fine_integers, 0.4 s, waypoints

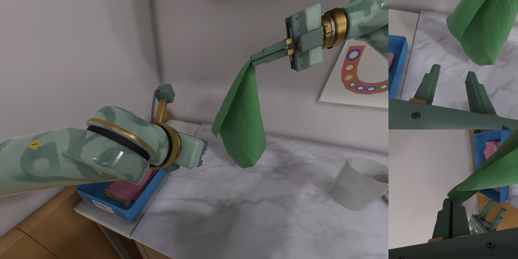R 513 -339 384, 57 71 -40, -27 -30 -91, 2. L 477 -156 210, 49 -67 -55, -81 -59 0, 39. Base. Head -25 32. Camera 227 -38 424, 77 -36 -53, -42 -91 0
51263,-33882,38422,-18874,6923,-4195,173,47715,-15622,20997,21755,-11066,11756,3886,0,0,0,-4369,5584

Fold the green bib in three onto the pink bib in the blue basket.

50936,-30172,42300,-17637,5715,-4341,321,46463,-17478,21866,20523,-10713,12876,3886,0,5,1,-4366,5584
